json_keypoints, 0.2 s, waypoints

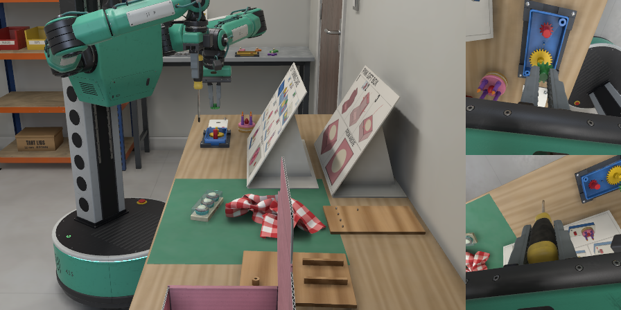R 630 -199 267, 0 -1 -100, -39 92 -1, 29. L 557 -29 131, 0 1 -100, -81 -58 -1, 12. Base. Camera 1679 -1423 582, -57 75 -34, 80 60 -1
{"right": {"points": [629.8, -197.7, 387.2, 639.1, -221.1, 267.4, 620.0, -176.3, 267.1]}, "left": {"points": [556.6, -29.8, 251.0, 543.8, -38.1, 130.9, 569.7, -19.5, 131.1]}, "base": [0.0, 0.0, 0.000]}

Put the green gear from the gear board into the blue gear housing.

{"right": {"points": [630.1, -199.2, 387.1, 634.0, -209.6, 267.2, 625.8, -190.4, 267.1]}, "left": {"points": [556.9, -31.1, 250.8, 548.9, -35.8, 130.8, 565.1, -24.1, 130.9]}, "base": [0.2, -0.3, 0.000]}
